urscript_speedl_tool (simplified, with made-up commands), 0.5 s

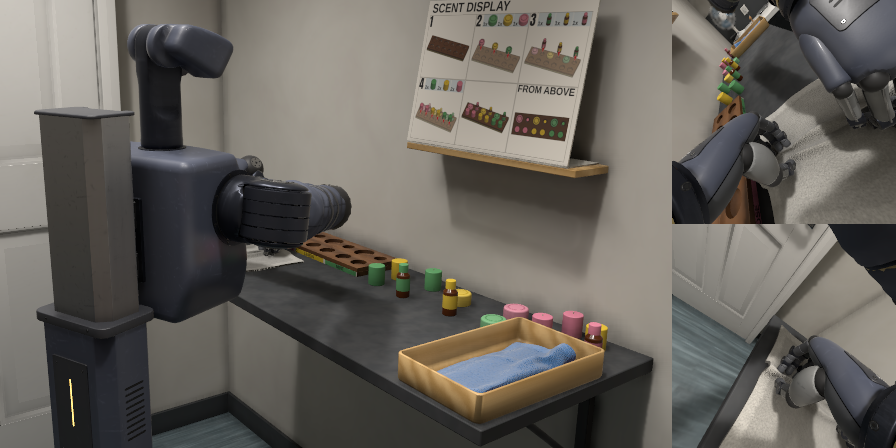R -307 527 1778, 0 100 1, -55 -1 83, 10, tips 16 39 121, 21 62 124, 4 68 125, -12 63 122, -28 64 109. L -178 526 1862, 1 100 -1, -55 1 83, 20, tips 15 -31 124, 21 -65 125, 4 -67 125, -13 -63 122, -28 -65 109. Base. Camera 1342, 0 24 97, 100 -1 0

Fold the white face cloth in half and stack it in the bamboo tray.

right: speedl(in_tool([0.000, 0.000, 0.000, 0.00, 0.00, 0.00]), a=5)
right: rq_move(255)
right: set_thumb([0.002, 0.017, -0.006])
right: set_index([0.000, -0.010, -0.001])
right: set_middle([0.000, -0.006, -0.001])
right: set_ring([0.000, -0.004, 0.000])
right: set_little([0.000, -0.005, 0.000])
left: speedl(in_tool([0.000, 0.000, 0.000, 0.00, 0.00, 0.00]), a=5)
left: rq_move(255)
left: set_thumb([0.002, -0.019, -0.009])
left: set_index([0.000, 0.014, -0.004])
left: set_middle([0.000, 0.010, -0.002])
left: set_ring([0.000, 0.003, -0.002])
left: set_little([0.000, 0.004, 0.000])
set_base([0.000, 0.000, 0.000])
